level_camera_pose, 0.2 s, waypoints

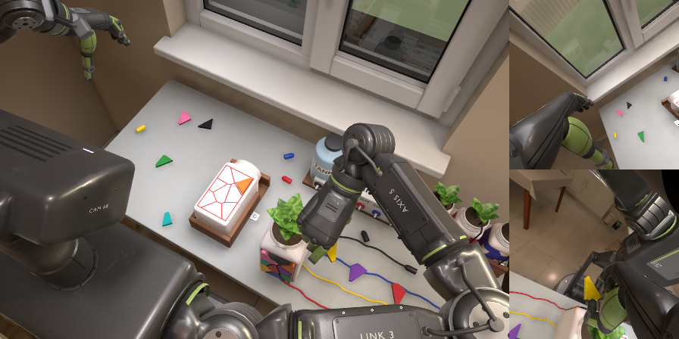R 127 725 270, 0 100 0, -59 0 -80, 10, tips 17 28 107, 18 64 108, 6 44 69, -10 40 61, -21 40 55. L -314 609 642, 0 100 0, -46 0 -89, 96, tips 15 12 123, 21 -106 124, 4 -106 125, -13 -107 122, -28 -104 102. Base. Camera 1032, 0 86 51, 100 0 0
R532681318500600500441500420010t500500500i500500500m500500500r500500500l500500500 L422652411500600500454500411096t500500500i500500500m500500500r500500500l500500500 B500500500

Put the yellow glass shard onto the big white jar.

R523672325499600500429499429008t500501499i500498499m500500501
